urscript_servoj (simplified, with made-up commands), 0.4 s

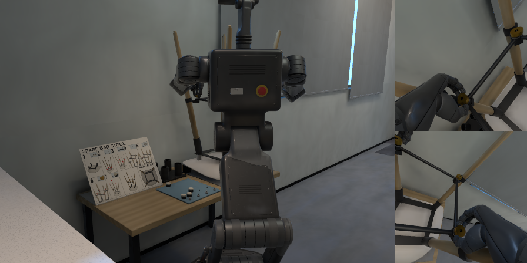R joints 65 20 -32 69 39 -84 5, 654 -201 1046, -1 -3 -100, 96 28 -2, 22, tips 15 30 124, 24 66 125, 7 68 125, -10 40 65, -22 39 59. L joints 74 7 -45 55 18 -88 48, 687 142 1046, 0 4 -100, -93 -37 -1, 25, tips 16 -29 124, 24 -70 125, 6 -68 125, -10 -40 66, -21 -39 59. Torso joints 344. Base. Camera -1428 279 1266, 98 -6 -21, -6 -100 0
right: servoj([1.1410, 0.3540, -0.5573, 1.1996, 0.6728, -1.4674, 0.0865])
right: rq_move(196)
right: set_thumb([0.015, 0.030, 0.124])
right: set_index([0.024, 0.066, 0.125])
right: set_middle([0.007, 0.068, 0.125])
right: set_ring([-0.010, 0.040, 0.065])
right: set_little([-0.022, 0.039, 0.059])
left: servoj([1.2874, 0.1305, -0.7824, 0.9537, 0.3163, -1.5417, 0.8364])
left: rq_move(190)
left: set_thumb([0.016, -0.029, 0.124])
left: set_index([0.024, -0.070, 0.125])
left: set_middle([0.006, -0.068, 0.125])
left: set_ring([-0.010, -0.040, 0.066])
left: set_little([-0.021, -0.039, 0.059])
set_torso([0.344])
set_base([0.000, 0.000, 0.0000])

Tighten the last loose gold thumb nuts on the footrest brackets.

right: servoj([1.1826, 0.2095, -0.6636, 1.1599, 0.1771, -1.7391, 0.9319])
right: rq_move(240)
right: set_thumb([0.017, 0.048, 0.117])
right: set_index([0.022, 0.056, 0.122])
right: set_middle([0.006, 0.056, 0.121])
right: set_ring([-0.010, 0.040, 0.060])
right: set_little([-0.021, 0.040, 0.055])
left: servoj([1.2946, 0.2413, -0.6989, 0.8929, 0.8450, -1.3187, -0.1272])
left: rq_move(235)
left: set_thumb([0.016, -0.044, 0.119])
left: set_index([0.023, -0.062, 0.124])
left: set_middle([0.006, -0.061, 0.123])
left: set_ring([-0.010, -0.040, 0.060])
left: set_little([-0.021, -0.039, 0.055])
set_base([0.000, 0.000, -0.0005])
